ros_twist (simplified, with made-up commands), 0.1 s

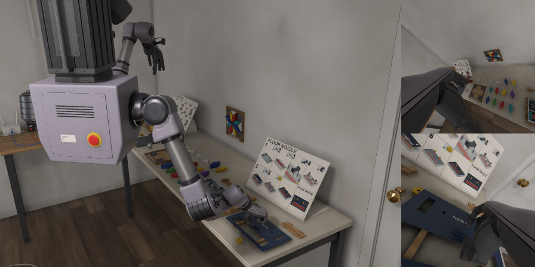R 342 -545 35, 3 -6 -100, 47 -88 6, 10, tips 16 29 108, 22 64 109, 5 44 74, -11 40 66, -27 38 59. L 643 -31 668, 0 0 -100, -100 0 0, 96, tips 15 12 123, 26 -105 124, 5 -106 125, -16 -106 122, -40 -102 103. Base. Camera -1005 -566 967, 92 18 -35, 19 -98 -2

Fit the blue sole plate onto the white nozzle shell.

right_twist: {linear: {x: 0.005, y: -0.003, z: -0.073}, angular: {x: 0.00, y: 0.00, z: 0.00}}
right_gripper: {position: 0.011}
right_thumb: {thumb_x: 0.000, thumb_y: 0.000, thumb_z: 0.000}
right_index: {index_x: 0.000, index_y: 0.000, index_z: 0.000}
right_middle: {middle_x: 0.000, middle_y: 0.000, middle_z: 0.000}
right_ring: {ring_x: 0.000, ring_y: 0.000, ring_z: 0.000}
right_little: {little_x: 0.000, little_y: 0.000, little_z: 0.000}
left_twist: {linear: {x: 0.000, y: 0.000, z: 0.000}, angular: {x: 0.00, y: 0.00, z: 0.00}}
left_gripper: {position: 0.096}
left_thumb: {thumb_x: 0.000, thumb_y: 0.000, thumb_z: 0.000}
left_index: {index_x: 0.000, index_y: 0.000, index_z: 0.000}
left_middle: {middle_x: 0.000, middle_y: 0.000, middle_z: 0.000}
left_ring: {ring_x: 0.000, ring_y: 0.000, ring_z: 0.000}
left_little: {little_x: 0.000, little_y: 0.000, little_z: 0.000}
cmd_vel: {linear: {x: 0.000, y: 0.000}, angular: {z: 0.00}}
